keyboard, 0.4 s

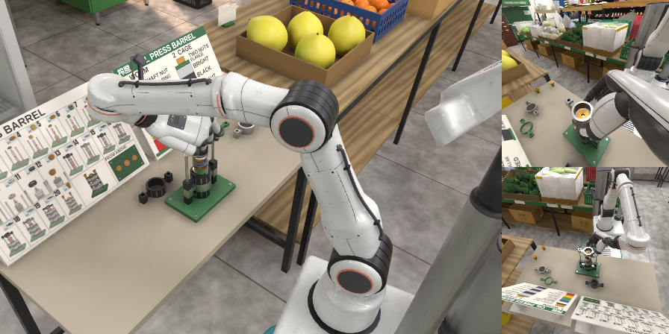R -89 727 919, 13 80 58, 97 0 -22, 32, tips 20 28 176, 21 100 178, 9 64 89, -15 61 80, -31 59 72. Base. Camera 959, 4 67 74, 100 -6 0

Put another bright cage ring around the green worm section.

> f9 x15
